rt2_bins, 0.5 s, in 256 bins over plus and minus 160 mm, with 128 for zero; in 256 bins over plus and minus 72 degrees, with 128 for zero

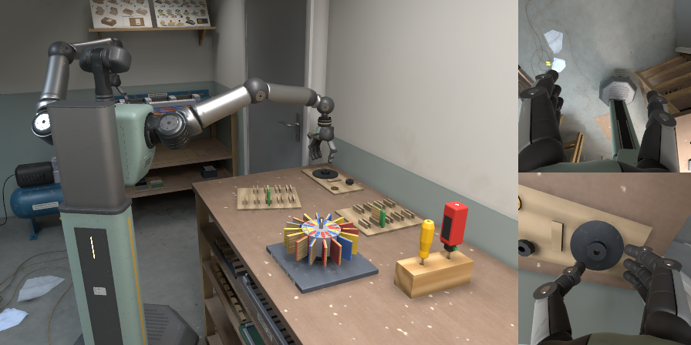R 427 -798 85, 1 -1 -100, 67 75 0, 57, tips 0 -39 145, 23 37 147, 0 36 147, -23 37 147. L 605 234 278, 1 0 -100, 0 -100 0, 126, tips 0 76 145, 23 -74 147, 0 -74 147, -23 -74 147. Base. Camera -1366 -728 678, 93 11 -35, 12 -99 -1

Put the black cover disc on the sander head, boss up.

0 118 119 96 128 128 128 139 128 128 128 128 128 128 128 128 128 128 128 128 128 128 128 128 128 128 0 128 128 128 128 128 128 128 128 128 128 128 128 128 128 128
